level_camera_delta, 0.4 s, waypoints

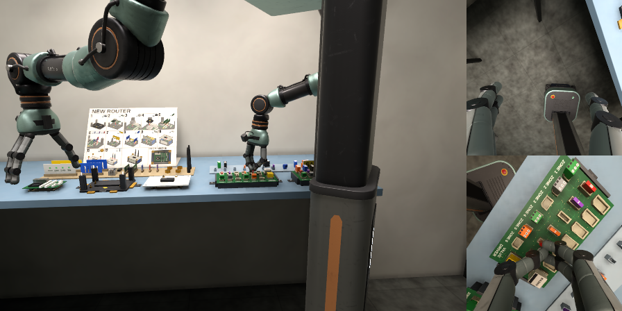R 77 276 1043, -12 99 1, -69 -9 71, 0, tips 0 -2 143, 12 5 145, -12 5 145. L -459 178 677, 0 100 0, 49 0 87, 126, tips 0 75 145, 12 -74 147, -12 -74 147. Base. Camera 334, 0 21 98, 100 1 0

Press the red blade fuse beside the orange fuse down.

R503516499500500499501t500505498i500493498m500496499 L500500500500500500500 B500500500
